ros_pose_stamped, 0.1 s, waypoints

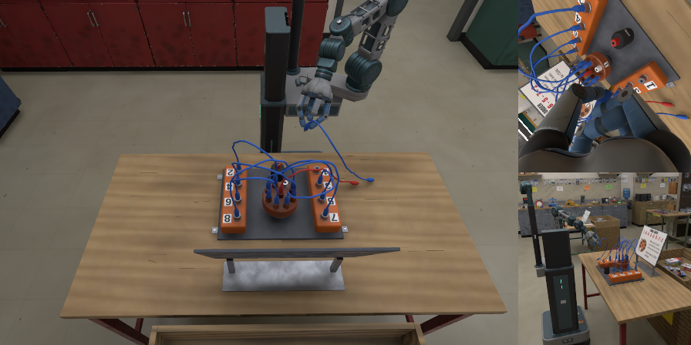R -59 -389 272, -30 -62 -73, 95 -15 -26, 10, tips 0 -12 159, -15 0 130, 0 16 157, 23 0 97. Base. Camera -242 -1184 990, 1 62 -78, 100 -1 0
pose: {position: {x: -0.0589, y: -0.3894, z: 0.2719}, orientation: {x: 0.675, y: 0.638, z: -0.346, w: 0.132}}
gripper: {position: 0.0096}
thumb: {thumb_x: 0.0000, thumb_y: -0.0124, thumb_z: 0.1585}
index: {index_x: -0.0147, index_y: 0.0000, index_z: 0.1303}
middle: {middle_x: 0.0000, middle_y: 0.0162, middle_z: 0.1569}
ring: {ring_x: 0.0225, ring_y: 0.0000, ring_z: 0.0970}
base: {forward: 0.0000, left: 0.0000, turn_left: 0.000}

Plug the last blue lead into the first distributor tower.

pose: {position: {x: -0.0755, y: -0.4098, z: 0.2523}, orientation: {x: 0.696, y: 0.603, z: -0.357, w: 0.155}}
gripper: {position: 0.0000}
thumb: {thumb_x: 0.0000, thumb_y: 0.0010, thumb_z: 0.1519}
index: {index_x: -0.0172, index_y: 0.0000, index_z: 0.1271}
middle: {middle_x: 0.0000, middle_y: -0.0009, middle_z: 0.1476}
ring: {ring_x: 0.0235, ring_y: 0.0000, ring_z: 0.0994}
base: {forward: 0.0000, left: 0.0000, turn_left: 0.001}
